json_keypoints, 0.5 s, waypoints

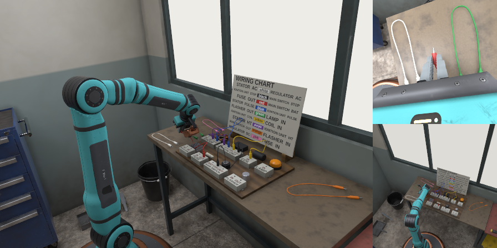R 660 -64 50, 34 47 -82, 81 -59 0, 10. Base. Camera -547 -692 658, 83 40 -39, 40 -91 -10
{"arm": {"points": [618.9, -120.1, 148.4, 647.9, -55.4, 50.4, 671.7, -72.9, 50.4]}, "base": [0.0, 0.0, 0.000]}

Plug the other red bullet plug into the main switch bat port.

{"arm": {"points": [616.9, -138.3, 201.9, 639.7, -73.0, 103.3, 657.5, -82.4, 103.3]}}
